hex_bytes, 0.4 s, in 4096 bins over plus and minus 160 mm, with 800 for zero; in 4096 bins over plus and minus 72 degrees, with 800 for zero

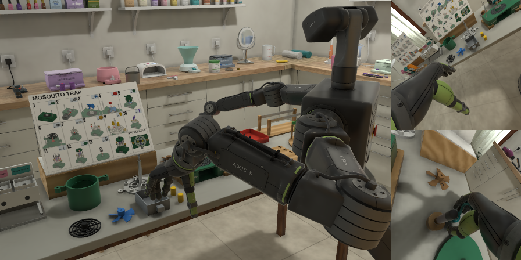R -37 639 1548, 1 100 0, -100 1 4, 48, tips 15 15 124, 21 78 125, 4 78 125, -13 80 122, -27 81 110. L -52 428 722, 0 100 0, 64 0 -76, 96, tips 15 12 123, 21 -106 124, 4 -106 125, -13 -107 122, -28 -104 102. Base. Camera 646, -1 33 94, 100 2 0

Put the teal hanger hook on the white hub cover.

7FE8027DC800800800BE17FE89C80080076380080175C80080075A7FA8017788018007FB801800800800000800800800800800800800800800800800800800800800800800800
